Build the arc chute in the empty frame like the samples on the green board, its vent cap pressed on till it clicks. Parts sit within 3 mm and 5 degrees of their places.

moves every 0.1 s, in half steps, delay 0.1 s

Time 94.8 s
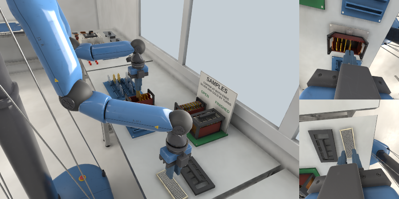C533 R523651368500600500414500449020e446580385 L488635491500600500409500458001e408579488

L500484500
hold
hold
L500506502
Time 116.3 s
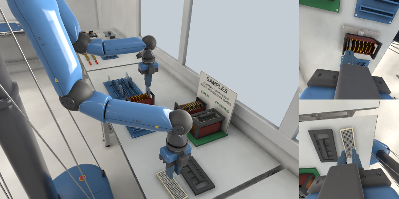C533 R523651368500600500414500449020e446580385 L500633498500600500409500459001e421574490

L498508498500498500500
L500512500
L500514500
L500520500
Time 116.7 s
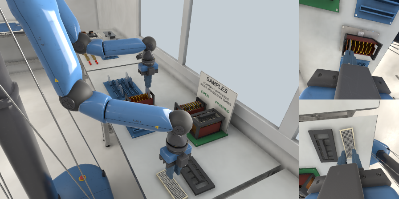C533 R523651368500600500414500449020e446580385 L500635498500600500409500458001e421574490

L500530500
L500536500
L500538500
L500532500
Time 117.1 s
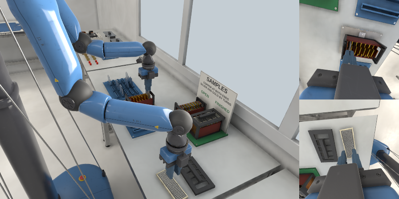C533 R523651368500600500414500449020e446580385 L500641498500600500409500458001e422574490

L498522500
L498512500
hold
hold
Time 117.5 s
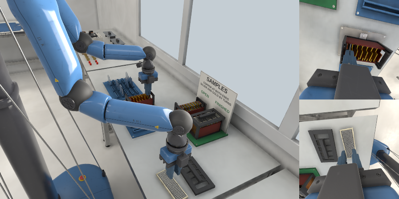C533 R523651368500600500414500449020e446580385 L500647498500600500409500458001e422573491

hold
L500500500500500500510
L500500500500500500508
hold
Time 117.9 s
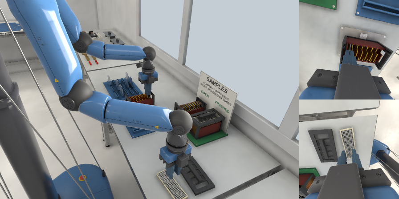C533 R523651368500600500414500449020e446580385 L500647498500600500409500458001e422573491

hold
hold
hold
L496492501
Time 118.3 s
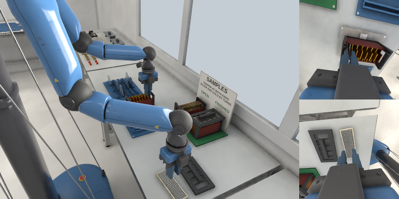C533 R523651368500600500414500449020e446580385 L500647498500600500409500458009e422573491

L491476504
L470472516
L438482532
L414494541
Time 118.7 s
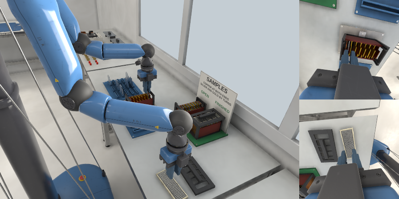C533 R524651368500600500414500449020e446580385 L496643500500600500409500458009e414576491

L403498545
L400500549
L402502551
L411500557
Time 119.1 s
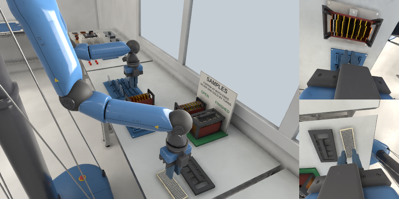C533 R523651368500600500414500449020e446580385 L477642509500600500409500458009e400580491

L423500566
L444512562
L468532545
L487540526
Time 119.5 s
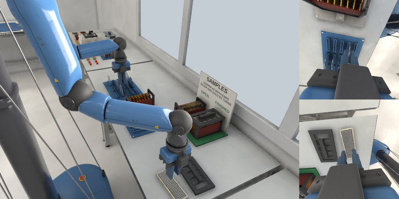C533 R523651368500600500414500449020e446580385 L461643522500600500409500458009e388582489

L498534512
L500522502
hold
hold
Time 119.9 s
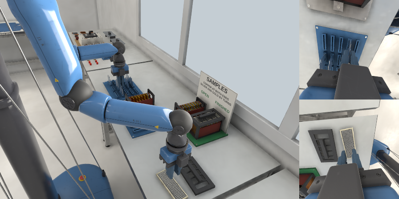C533 R524651368500600500414500449020e446580385 L459650526500600500409500458009e389582490

hold
L500500500500500500491
hold
hold
hold
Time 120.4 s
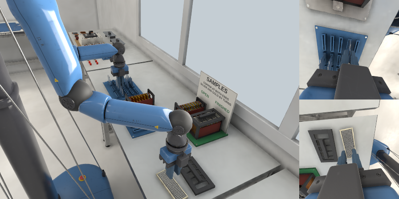C533 R523651368500600500414500449020e446580385 L459651526500600500409500458009e388582490

hold
hold
L498490500
L498476500
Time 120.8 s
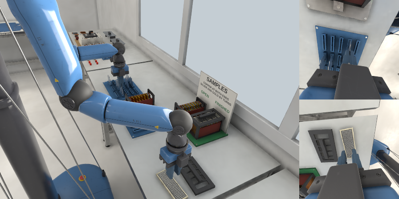C533 R523651368500600500414500449020e446580385 L459651526500600500409500458002e388582490

L500452500
L502424498500500500500
L516414491
L537420479
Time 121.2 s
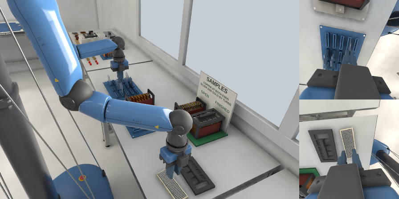C533 R523651368500600500414500449020e446580385 L459640526500600500409500458001e388582489

L560442465
L579472455
L588492449
L588498449
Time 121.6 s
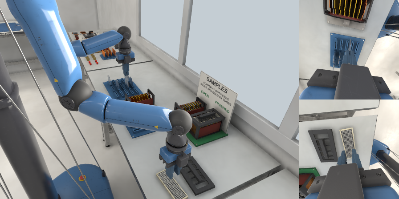C533 R523651368500600500414500449020e446580385 L471628519500600500409500458001e397581492

L585498444
L578498439
L564502436
L546510438
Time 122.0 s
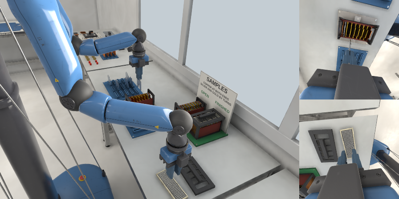C533 R524651368500600500414500449020e446580385 L490628506499600500409500458001e412577492

L526518452
L511524478
L501522494
hold
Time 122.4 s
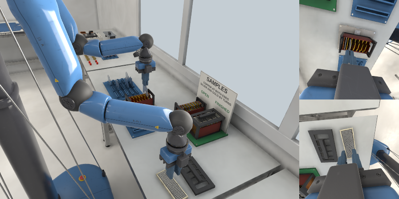C533 R524651368500600500414500449020e446580385 L497632496500600500409500458001e417575490

hold
hold
L500500500
L500502500
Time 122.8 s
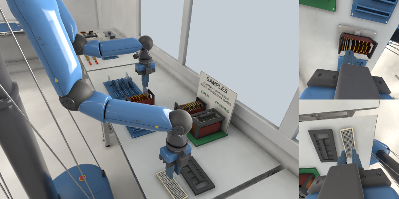C533 R523651368500600500414500449020e446580385 L497633496500600500409500458001e417576490

L500506500
L500508500
L500510500
L500518500
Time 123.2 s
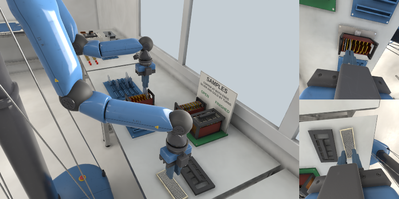C533 R523651368500600500414500449020e446580385 L497635496500600500409500458001e417576490

L500526500
L500534500
L500538500
L498536500
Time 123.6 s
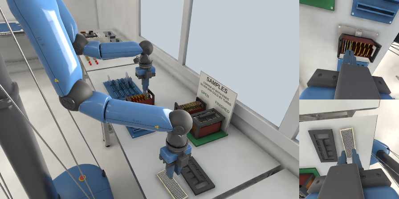C533 R523651368500600500414500449020e446580385 L497640496500600500409500458001e417575490

L498528500
L500518500
hold
L500500500
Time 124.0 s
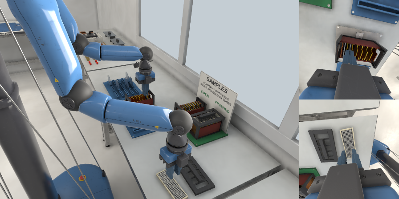C533 R523651368500600500414500449020e446580385 L497647496500600500409500458001e418575490

hold
hold
hold
L498500500500500500510
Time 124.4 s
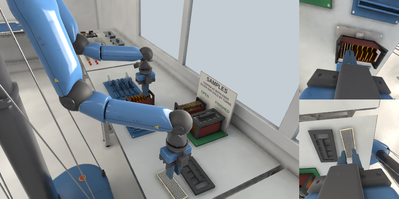C533 R523651368500600500414500449020e446580385 L497647496500600500409500458001e418575490

L498500500500500500508
hold
hold
hold
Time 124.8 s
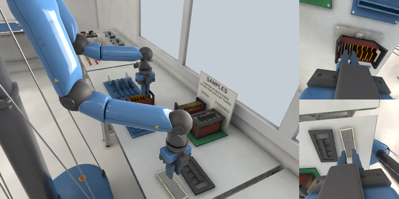C533 R523651368500600500414500449020e446580385 L497647496500600500409500458009e418575490

L499488506
L496474511
L484474536
L471486570
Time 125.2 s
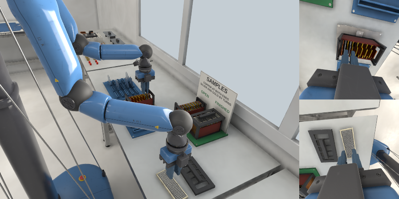C533 R524651368500600500414500449020e446580385 L496644498500600500409500458009e417575490

L463494592
L459498598
L457500599
L459500600
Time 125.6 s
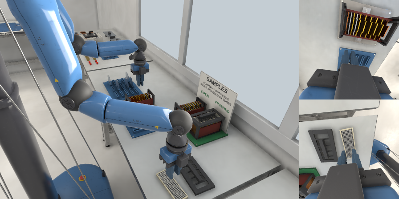C533 R523651368500600500414500449020e446580385 L487642521500600500409500458009e411577496

L459500600
L459500600
L459500598
L458500593
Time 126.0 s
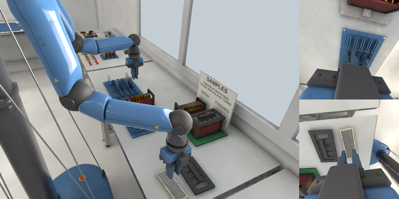C533 R523651368500600500414500449020e446580385 L479643540500600500409500458009e409577501

L466514575
L480534547
L490538520
L497530505
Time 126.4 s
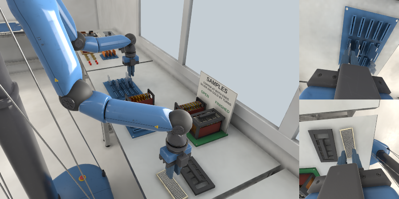C533 R523651368500600500414500449020e446580385 L473647554500600499409500458009e409576506

L500518498
hold
hold
hold
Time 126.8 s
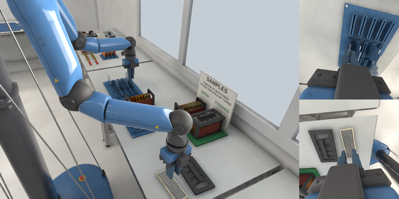C533 R523651368500600500414500449020e446580385 L472651554500600500409500458009e410576507

L500500500500500500491
hold
hold
L500498500
hold
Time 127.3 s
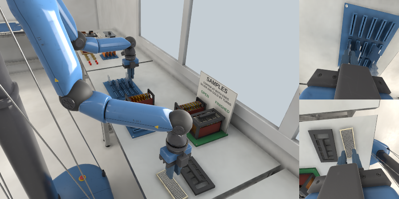C533 R523651368500600500414500449020e446580385 L472651554500600500409500458002e410576507

L500486500
L500470500
L498444498
L499418496
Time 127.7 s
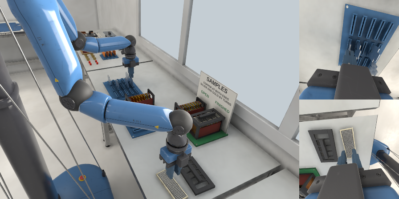C533 R524651368500600500414500449020e446580385 L473648554500600500409500458001e409576507

L507412475
L517424448
L524452423
L530480406
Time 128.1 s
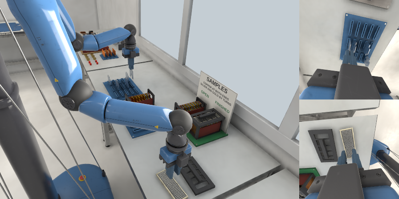C533 R523651368500600500414500449020e446580385 L475629546500600501409500458001e408577502

L531496398
L533498401
L533500401
L533500401
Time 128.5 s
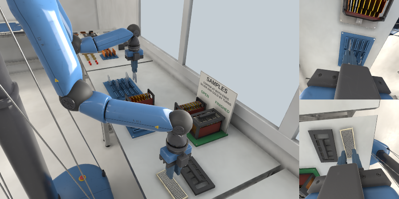C533 R523651368500600500414500449020e446580385 L481628527500600501409500458001e408578497

L533500401
L535500401
L535504411
L531510427
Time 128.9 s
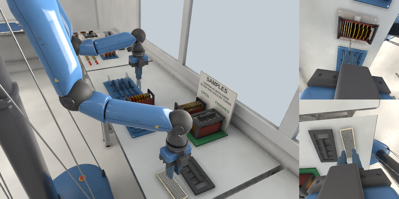C533 R523651368500600500414500449020e446580385 L488628505500600500409500458001e410578492

L522518453
L508526479
L501522496
hold
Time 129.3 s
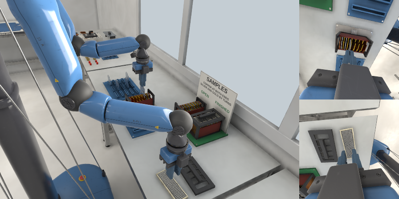C533 R524651368500600500414500449020e446580385 L493632494500600500409500458001e413577489

hold
L500498500
hold
L500502500
